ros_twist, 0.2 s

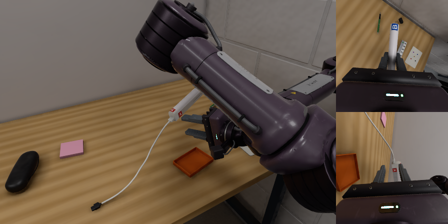R 441 278 160, 83 50 -24, 14 22 96, 38. L 625 130 193, 15 -54 -83, -82 -54 20, 21. Camera -73 512 541, 81 -27 -51, -32 -95 -1

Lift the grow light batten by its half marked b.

right_twist: {linear: {x: -0.011, y: 0.029, z: 0.017}, angular: {x: -0.10, y: -0.15, z: 0.16}}
right_gripper: {position: 0.038}
left_twist: {linear: {x: -0.003, y: -0.049, z: 0.035}, angular: {x: -0.08, y: 0.02, z: 0.01}}
left_gripper: {position: 0.000}
